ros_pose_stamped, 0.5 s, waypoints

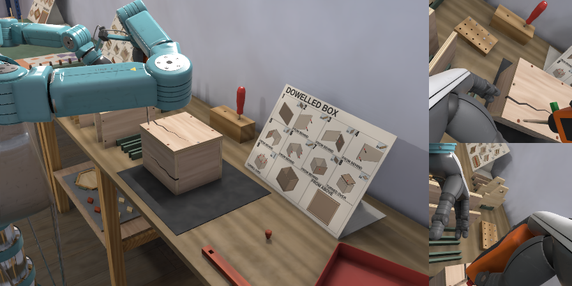R 477 -55 318, 0 1 -100, 79 61 1, 34, tips 23 22 124, 19 72 125, 4 69 124. L 461 28 253, -10 -89 -44, -71 -24 66, 96, tips 15 12 123, 21 -106 124, 4 -106 125. Base. Camera -186 -1031 739, 61 63 -48, 72 -69 1
right_pose: {position: {x: 0.4775, y: -0.0554, z: 0.3183}, orientation: {x: -0.443, y: -0.897, z: -0.006, w: 0.000}}
right_gripper: {position: 0.0341}
right_thumb: {thumb_x: 0.0235, thumb_y: 0.0215, thumb_z: 0.1240}
right_index: {index_x: 0.0193, index_y: 0.0720, index_z: 0.1251}
right_middle: {middle_x: 0.0036, middle_y: 0.0694, middle_z: 0.1241}
left_pose: {position: {x: 0.4606, y: 0.0278, z: 0.2535}, orientation: {x: 0.770, y: -0.354, z: 0.164, w: 0.505}}
left_gripper: {position: 0.0960}
left_thumb: {thumb_x: 0.0154, thumb_y: 0.0122, thumb_z: 0.1230}
left_index: {index_x: 0.0211, index_y: -0.1060, index_z: 0.1241}
left_middle: {middle_x: 0.0041, middle_y: -0.1063, middle_z: 0.1254}
base: {forward: 0.0000, left: 0.0000, turn_left: 0.000}

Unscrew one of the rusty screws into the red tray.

right_pose: {position: {x: 0.4763, y: -0.0538, z: 0.3119}, orientation: {x: -0.443, y: -0.897, z: -0.010, w: -0.001}}
right_gripper: {position: 0.0194}
right_thumb: {thumb_x: 0.0213, thumb_y: 0.0576, thumb_z: 0.1109}
right_index: {index_x: 0.0201, index_y: 0.0463, index_z: 0.1172}
right_middle: {middle_x: 0.0044, middle_y: 0.0592, middle_z: 0.1204}
left_pose: {position: {x: 0.4603, y: 0.0278, z: 0.2536}, orientation: {x: 0.770, y: -0.354, z: 0.164, w: 0.505}}
left_gripper: {position: 0.0959}
left_thumb: {thumb_x: 0.0158, thumb_y: 0.0120, thumb_z: 0.1235}
left_index: {index_x: 0.0213, index_y: -0.1061, index_z: 0.1244}
left_middle: {middle_x: 0.0040, middle_y: -0.1068, middle_z: 0.1254}
